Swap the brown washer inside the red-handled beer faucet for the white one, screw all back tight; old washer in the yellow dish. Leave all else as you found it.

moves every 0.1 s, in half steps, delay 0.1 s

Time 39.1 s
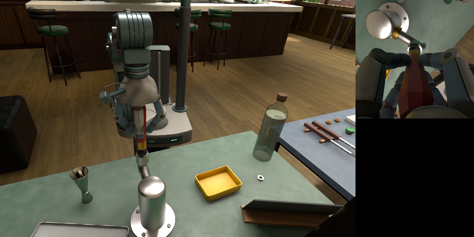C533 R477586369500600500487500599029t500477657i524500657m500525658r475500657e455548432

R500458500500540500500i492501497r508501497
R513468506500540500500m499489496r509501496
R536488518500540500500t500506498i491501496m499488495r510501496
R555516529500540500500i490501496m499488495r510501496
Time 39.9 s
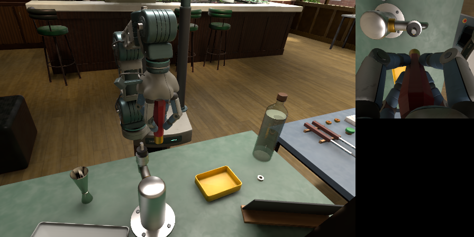C533 R491588376500600500539500592029t500477657i524500657m500525658r475500657e459547436

R553598528501482498500e489500506
R547602523500484500500
R538602519500486500500
R530598516501498498500
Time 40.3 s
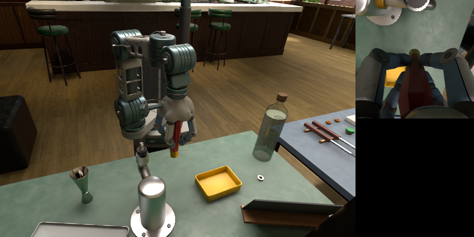C533 R502608382499600500530500596029t500477657i524500657m500525658r475500657e458547438

R520594509501518498500
R511582505499532497500
R507568503498538499500
R504552502498540499500
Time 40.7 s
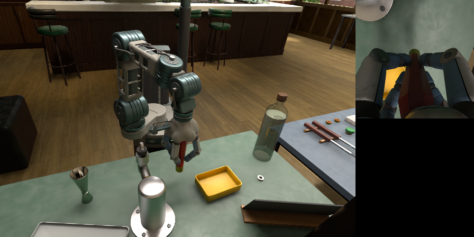C533 R507628384500600500539500592029t500477657i524500657m500525658r475500657e460548436

R500538500500540500500
R498524499501532498500
hold
R500500500500504500500t500504498i493501497m499490496r508501496
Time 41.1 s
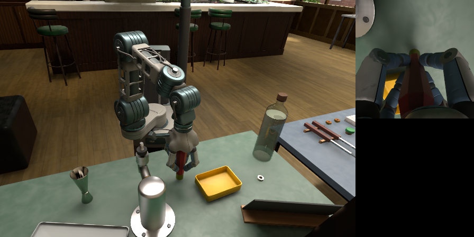C533 R508636385500600500562500579029t500477657i524500657m500525658r475500657e461548434

Rt500503499i494501498m499491497r507501497
R500500500i494501498m499491497r507501497
Ri494501498m499491497r507501497
R499504502t500504499i494501497m499491496r507501497
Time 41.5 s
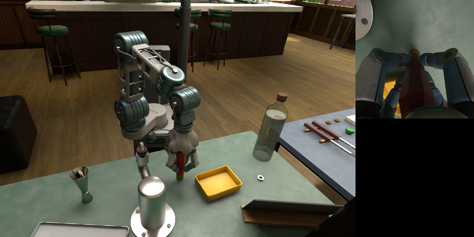C533 R508637384500600500563500577030t500476657i524500658m500525658r475500657e462548434

R500508500
R500512500
R500512500
R500510500
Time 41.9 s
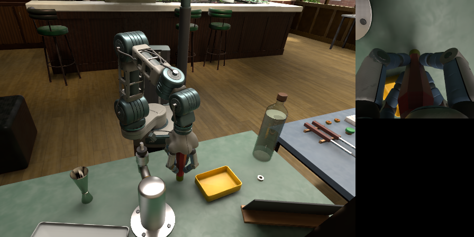C533 R508638385500600500563500577030t500477658i524500657m500525658r475500657e462548434

R500510500498500499500
R500512500
R499512502t500505498i493501497m499490496r508501496
R500498500i492501497m499489496r509501496
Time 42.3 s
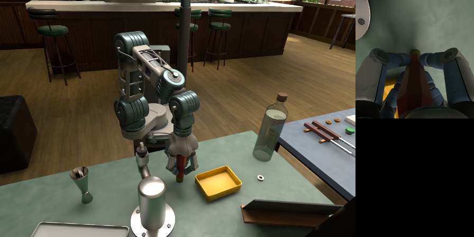C533 R508640384500600499563500577029t500477658i524500657m500525658r475500657e462548434

Ri492501497m499490496r509501496
Ri492501497m499489496r509501496
Ri492501497m499489496r509501497
hold
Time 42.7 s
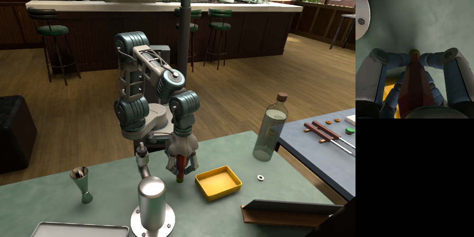C533 R508640384500600500563500577029t500477658i524500657m500525658r475500656e462548434

hold
R497500501500502500500t500503499i496501498m499494498r505500498
R497500501500504500500t500501500i500500499m500500499r500500499
R500500500500504500500t500498500i502500500m500502500r498500500
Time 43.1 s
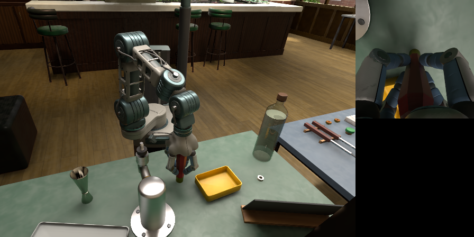C533 R508640385500600500564500577030t500477658i524500657m500525658r475500657e462548434

R500496500500506500500t500496500i504500500m500504500r496500500
R500470500500520500500t500488499i511500500m500510499r489500500
R500442500500532500500t500482499i516500500m500516499r484500500
R500424500500538500500t500486499i513500500m500512499r488500500
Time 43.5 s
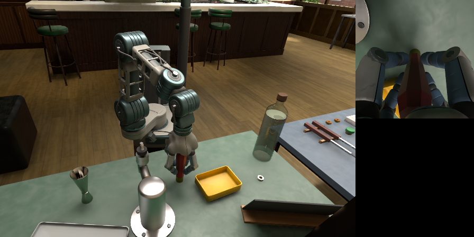C533 R508638385500600500569500572039t500472658i528500657m500530658r471500657e461548435

R500418500502540501500t500493500m500507500
R500414500502540501500
R500414500500538500500t500505500i494500500m500494500r505500500
R494406495500526500500t500511500i489500500m500489500r511500500
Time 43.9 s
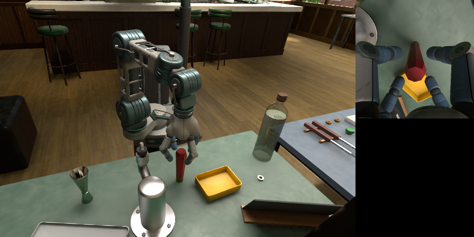C533 R508621385500600500587500550064t500458657i541500657m500541657r459500657e459547438

R483400490502514501500t500503500i499500500m500499500r501500500
R464402482502512501500t500503500i495500499m500494499r506500499
R446408474500518500500t500504500i496500500m500496500r504500500
R428422466500528500500t500503499i496500499m500496499r504500499
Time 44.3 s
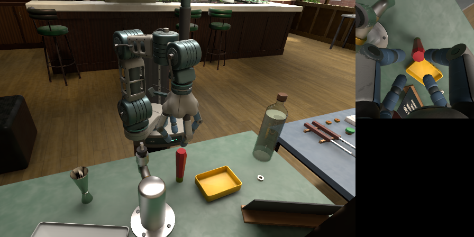C533 R503598382501600500594500535051t500465657i535500657m500535657r465500657e460547439

R416438458501536503500t500505499i493500498m500493498r507500498
R411462454501540503500t500500501i499500500m500499500r500500501
R413486455499540502500t500503500i496500499m500495499r504500499
R430518466500540500500t500499501i501500501m500501501r499500501
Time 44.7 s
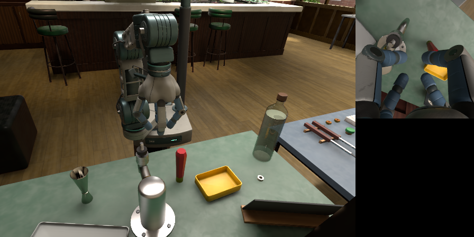C533 R488587375500600500599500513041t500469657i529500656m500529656r471500656e459547436

R452542476500536500500t500504499i495500499m500495499r505500499
R477558488499522502500t500501500i501500501m500501501r500500501
R493562497499508502500t500504499i496500499m500495499r505500499
R499556502t500498501i503500502m500503502r497500502
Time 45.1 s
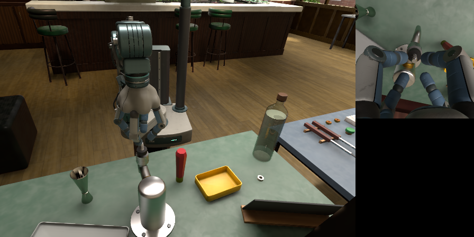C533 R477594369500600500599500489036t500471657i527500656m500527656r473500656e456548436

R500546500t500498501m500503501r497500501
R501536498
R500526500e491500500
R499514502i501500500e491500500
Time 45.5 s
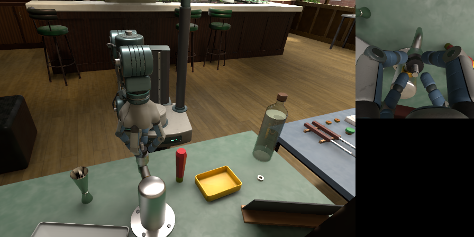C533 R477605369500600500599500488040t500470658i529500658m500529657r470500657e455547438

hold
hold
hold
R500500500500544500500
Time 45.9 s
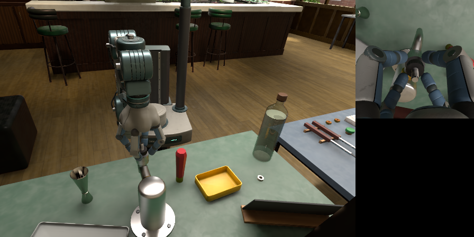C533 R477607370500600500599500488041t500470658i530500658m500530657r470500657e454547438

R500500500500590500500
R503500499500610500500
R502500501500610500500
R500500500500610500500
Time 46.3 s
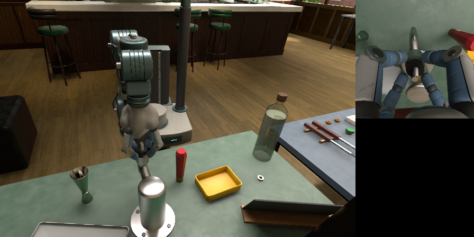C533 R477606370500600500581500441041t500470658i530500658m500530657r470500657e456547438

R500500500500610500500
R500500500501610498500e507500503
R500502500501610498500
R497500501500610500500
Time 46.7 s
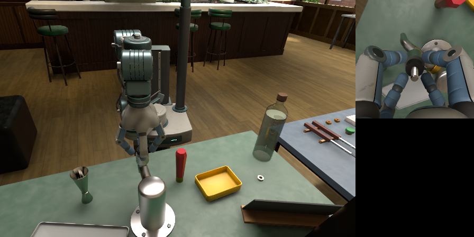C533 R477606369499600500515500401041t500470658i530500658m500530657r470500657e458547439

R502500501500610500500
R503500499500610500500
R498500499500610500500e515500505
R500500500498610499500
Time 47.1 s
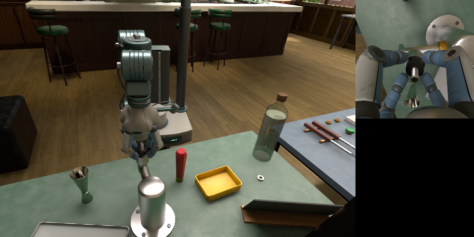C533 R477607370499600500439500421041t500470658i530500658m500530657r470500657e462547439

R500500500498610499500
R502500501500610500500
R500502500501610498500
R500502500501610498500e520502504
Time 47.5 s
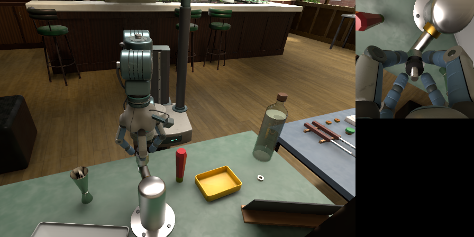C533 R477606370499600500401499488041t500470658i530500658m500530657r470500657e466547440

R500500500498610499500
R500500500500610500500
R502500501500610500500t500505500i495500500m500495500r505500500
R500500500500610500500
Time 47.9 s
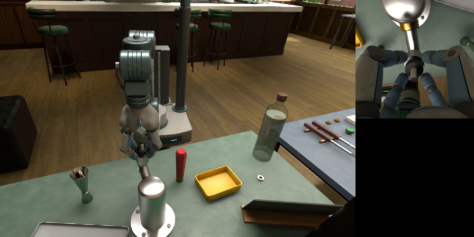C533 R477607369500600500422500563041t500470658i530500658m500530657r470500657e471548441

R498500499500602500500t500505500i495500500r505500500
R500502500500566500500t500505500i495500500m500495500r505500500
Rt500505500i495500500m500495500r505500500
R500502500498500499500t500505500i495500500m500495500r505500500
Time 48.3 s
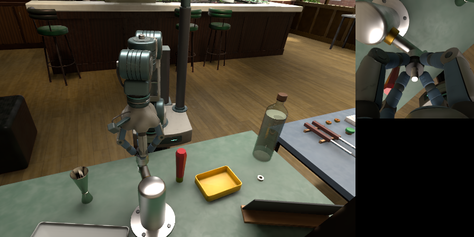C533 R477606369500600500479500598030t500476658i525500658m500525657r475500657e477548441

R500500500501490498500t500502499i498500499m500499499r501500499e508500501
R500502500501478498500t500512494i482500491m500482491r517500491
R500502500500462500500t500523486i467500479m500467479r533500479
R500500500500432500500t500529481i457500468m500458469r542500469
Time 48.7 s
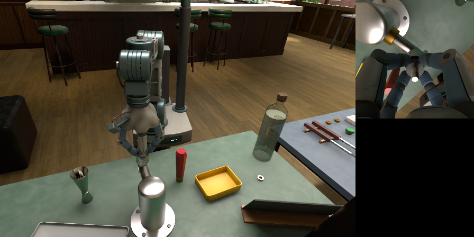C533 R477607369500600500473500596026t500478658i523500658m500523657r477500657e478548441

R500500500500404500500t500528482i458500469r541500470
R500498500500390500500m500459470r540500471
R500498500500388500500t500527483i459500470
R500498500500386500500
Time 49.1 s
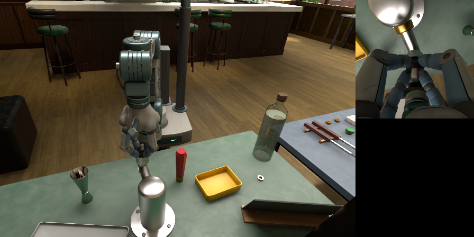C533 R477607369500600500423500563023t500480656i521500657m500522657r479500657e474548441

R500498500498386499500e467498501
R500498500498388499500
R500498500498388499500
R500498500500388500500
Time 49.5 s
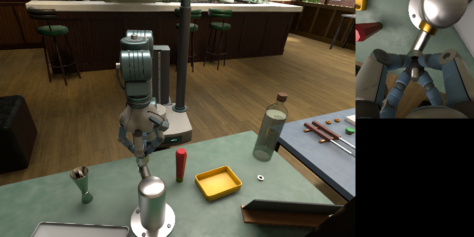C533 R477607370500600500401500487023t500480656i521500657m500522657r479500657e468547441

R500498500499388502500
R500498500499388502500
R500498500499388502500
R501498498499388502500
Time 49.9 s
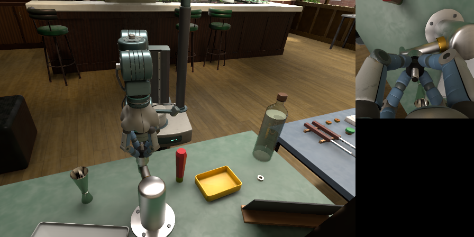C533 R477607370500600500441500419023t500480656i521500657m500522657r479500657e463547440

R501498498500388500500
R501498498500388500500
R501498498499386502500
R501498498499386502500
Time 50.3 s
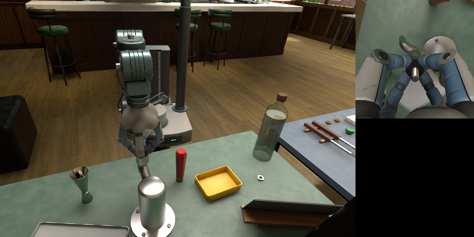C533 R477607370500600500518500402023t500480656i521500657m500522657r479500657e460547439

R501498498499388502500
R501498498499388502500
R501498498500388500500
R503498499500388500500
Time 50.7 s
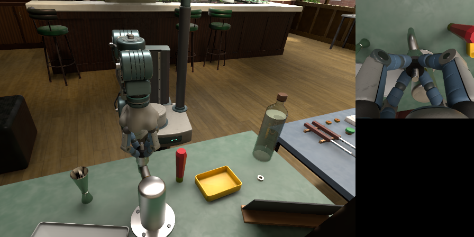C533 R477607370500600500589500455023t500480656i521500657m500522657r479500657e456547438

R503498499500388500500
R503498499499388502500
R502498501497386501500
R502498501497386501500
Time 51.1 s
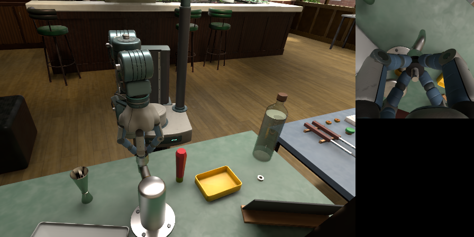C533 R477606370500600500597499524023t500480656i521500657m500522657r479500657e454547437

R502498501499388502500
R502498501499388502500e496502498
R502498501499388502500t500521488i467500479m500467479r532500480
R502498501500388500500t500507497i488500495m500488495r512500495
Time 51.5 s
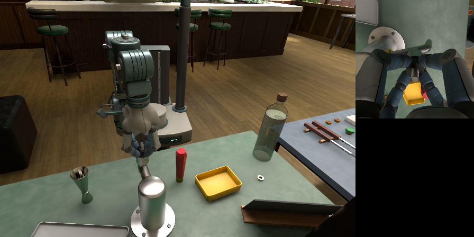C533 R477606369500600500549500587023t500480656i521500657m500522657r479500657e452548437

R502498501500394500500t500499500i501500500m500501500r499500500
R502498501498432499500t500497500i503500500m500503500r497500500
Rt500495499i504500499m500505499r495500499
Rt500493500i506500500m500507500r493500500
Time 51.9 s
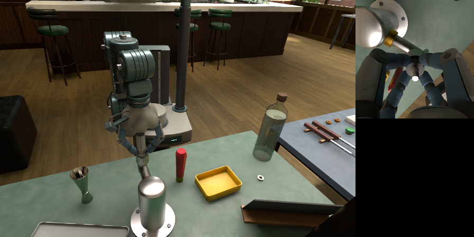C533 R477606369500600500482500598028t500477657i524500658m500524657r477500657e451548436

R500502500i506500499m500505500
Ri504500500
R497502501500500500500i501500500
hold
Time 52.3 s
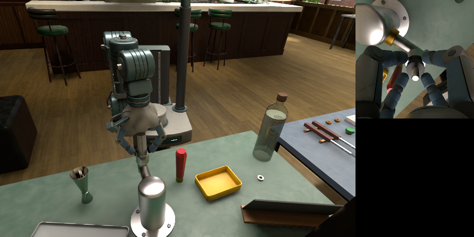C533 R477606369501600500481500598040t500470657i530500657m500530657r470500657e450548436

R500500500
R500500500500508500500
R500500500496524500500
R500500500496552500500
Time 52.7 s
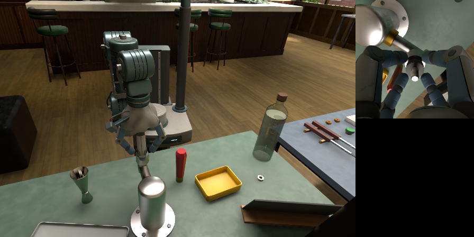C533 R477606369501600500485500599041t500470657i530500657m500530657r470500657e450548436

R499498502498584499500e497502507
R500498500499604497500
R498500499501612498500
R500500500501614498500e498500499
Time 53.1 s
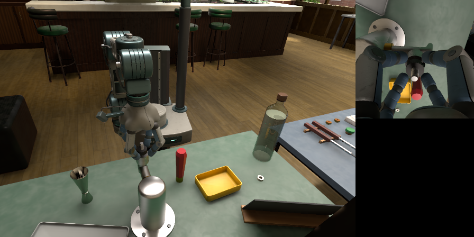C533 R477606370501600497545502589041t500470657i530500657m500530657r470500657e450548438

R503502499502614496500
R499500502500614496500
R500500500502614496500
R503500499502614496500
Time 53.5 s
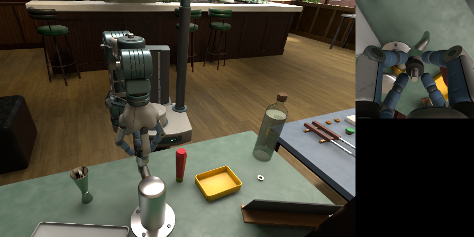C533 R477606370501600497596500527041t500470657i530500657m500530657r470500657e449548438

R500500500502614496500
R497498501502614496500
R500498500502614496500
R501500498502614496500
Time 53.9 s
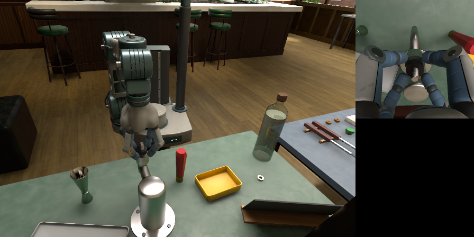C533 R477606370500600498585498447041t500470657i530500657m500530657r470500657e449549437

R500500500500614496500
R500498500500614496500
R499498502502614496500e494504499
R500498500502614496500
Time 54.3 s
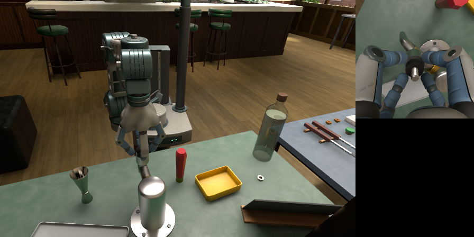C533 R477606370500600497519497402041t500470657i530500657m500530657r470500657e449549437

R500498500502614496500
R502498501499614497500
R500500500500614496500
R500500500500614496500
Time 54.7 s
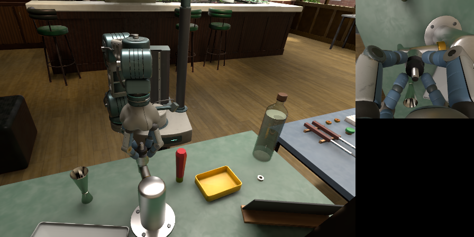C533 R477606370500600497440498420041t500470657i530500657m500530657r470500657e450550437

R500500500502614496500
R500500500501612498500e509500495
R501502498501612498500
R497500501501614498500
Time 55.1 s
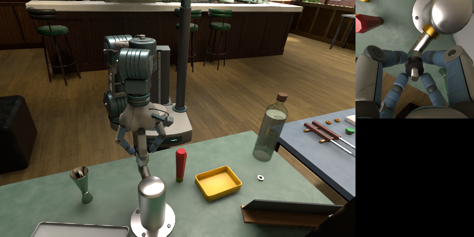C533 R477606369501600497401500490041t500470657i530500657m500530657r470500657e451551435

R500500500501614498500
R503502499501614498500
R500504500501614498500
R499502502501612498500t500504500i495500500m500496500r504500500
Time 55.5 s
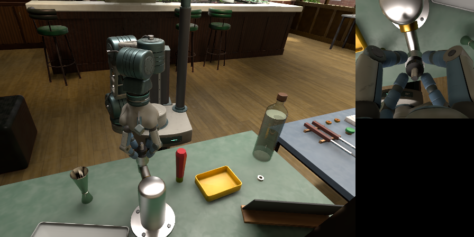C533 R477606369501600497426503567041t500470657i530500657m500530657r470500657e455551432

R502502501501612498500e514500489
R502502501501586498500m500496500r504500500
Rt500504500i495500500m500496500r504500500
R500500500502480501500t500504500i495500500m500496500r504500500
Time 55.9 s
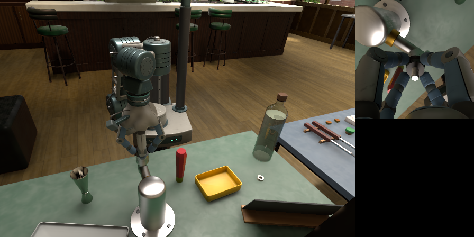C533 R477606370501600497485503599033t500474657i525500657m500526657r474500657e458551430

R500502500501428503500m500496500r504500500
R500500500498396504500t500504500i501500500m500501500r504500500e477498523
R500500500499384502500t500499500i498500499m500499500r501500500
R500500500499384502500t500505498i490500496m500492497r508500497
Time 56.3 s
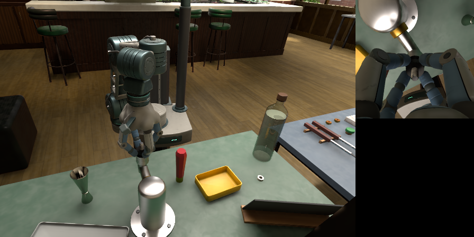C533 R477606370500600497437502578028t500477657i524500658m500525657r477500658e456551432

R498500499499384502500t500510495i481500491m500483492r515500492
R500498500499384502500t500513494i477500489m500479490r521500489
R500498500499384502500
R500498500499384502500i479500489r519500490
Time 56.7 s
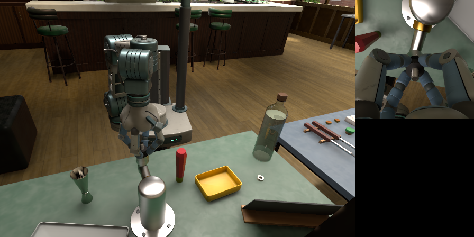C533 R477606370500600498400500505025t500479656i522500657m500522657r478500657e452551435

R498496499499384502500
R501496498499386502500
R501498498499386502500
R500498500499386502500e496492505
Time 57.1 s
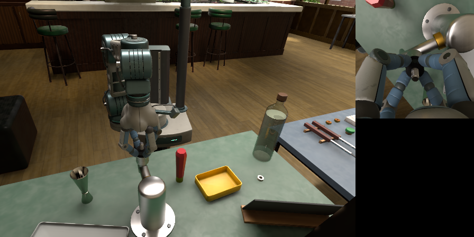C533 R477606370501600498429499429025t500479656i522500657m500522657r478500657e449551437

R501498498499386502500
R501498498499394502500
R501496498499406502500e491520491
R501498498498414504500
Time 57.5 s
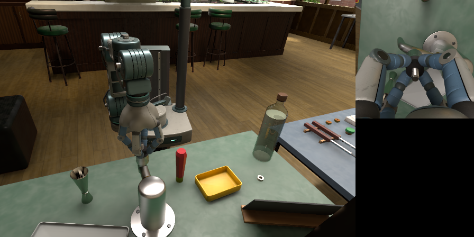C533 R477606370501600498501498400025t500479656i522500657m500522657r478500657e448550437

R500498500497408501500
R501498498499398502500
R501498498499390502500
R501498498498386504500
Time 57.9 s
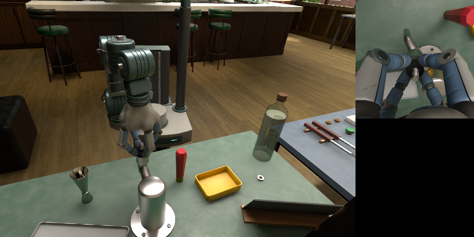C533 R477606370501600498566498425025t500479656i522500657m500522657r478500657e446552435

R501498498498386504500
R501498498499386502500
R501498498499386502500
R501498498499386502500
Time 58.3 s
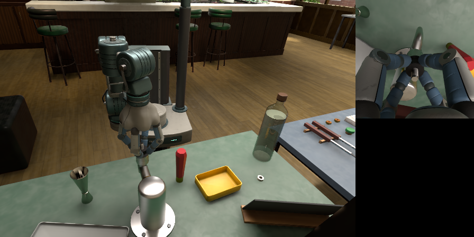C533 R477606370501600498600499498025t500479656i522500657m500522657r478500657e446552432

R503498499498386504500e501500492
R503498499498386504500
R500498500497386501500
R501498498499386502500t500511495i482499491m500483491r518499491
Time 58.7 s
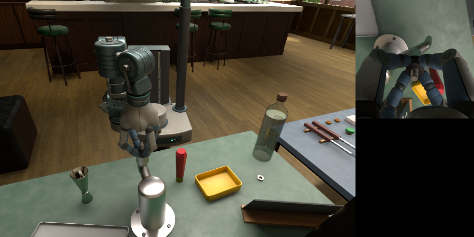C533 R477606370500600498569501572025t500479656i522500657m500522657r478500657e447551430

R502498501498386504500t500505498i492500497m500492497r508500497
R502498501498386504500t500499500i501500500m500501500r499500500
R500498500499418502500t500497500i502500500m500503500r497500500
R500498500500464500500t500496500i504500500m500504500r496500500
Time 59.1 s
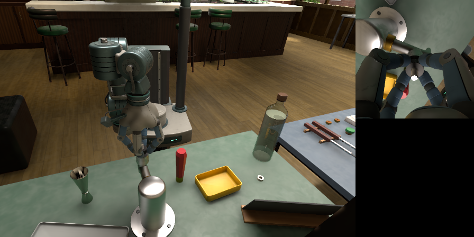C533 R477606370501600497495503600028t500477657i523500657m500524657r476500657e449551426

R500500500t500494500i506500500m500506500r494500500
R500500500i506500500
Ri504500500
Rt500498501
